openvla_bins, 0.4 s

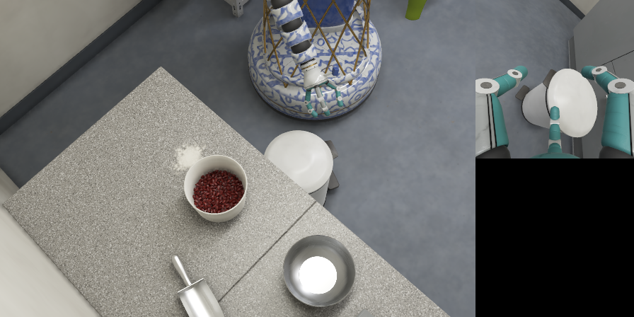R 312 -171 2034, 40 91 14, -87 42 -27, 92, tips 0 -54 147, 46 27 147, -47 27 147. Camera 2299, -7 -39 -92

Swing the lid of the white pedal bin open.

129 135 145 128 128 128 165 128 128 128 128 128 128 128 128 128
